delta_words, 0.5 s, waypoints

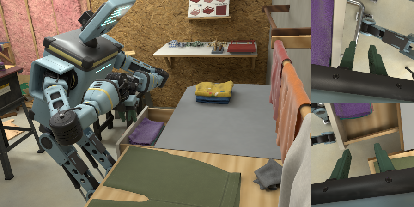R -157 568 1229, 13 97 22, 95 -6 -31, 46. L -205 676 1485, -21 98 3, -94 -21 27, 26. Base. Camera 1512, -3 38 93, 100 7 0

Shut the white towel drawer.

R left 3 up 19 near 28 tipright 2 open 4 L left 5 down 41 tipnear 3 tipright 9
